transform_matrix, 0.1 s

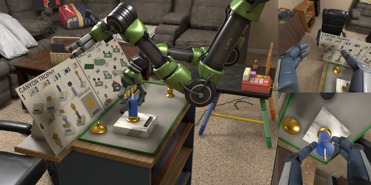R 540 90 930, -2 -1 -100, -71 -71 2, 37, tips 0 -28 145, 12 26 147, -12 26 147. L 648 320 1229, 81 14 -57, 17 -98 0, 87, tips 0 53 146, 12 -51 147, -12 -52 147. Base. Camera -16 1388 1614, 34 -84 -41, -93 -37 -1
right matrix: 0.706 -0.708 -0.019 0.540 -0.709 -0.706 -0.010 0.090 -0.007 0.021 -1.000 0.930; gripper: 0.037; thumb: 0.000 -0.028 0.145; index: 0.012 0.026 0.147; middle: -0.012 0.026 0.147
left matrix: 0.566 0.174 0.806 0.648 0.102 -0.985 0.141 0.320 0.818 0.002 -0.575 1.229; gripper: 0.087; thumb: 0.000 0.053 0.146; index: 0.012 -0.051 0.147; middle: -0.012 -0.052 0.147
base: 0.000 0.000 0.000

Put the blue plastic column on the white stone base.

right matrix: 0.895 -0.444 -0.039 0.540 -0.446 -0.890 -0.092 0.091 0.006 0.099 -0.995 0.930; gripper: 0.052; thumb: 0.000 -0.036 0.145; index: 0.012 0.035 0.147; middle: -0.012 0.035 0.147
left matrix: 0.566 0.174 0.806 0.648 0.101 -0.985 0.142 0.320 0.818 0.001 -0.575 1.229; index: 0.012 -0.052 0.147
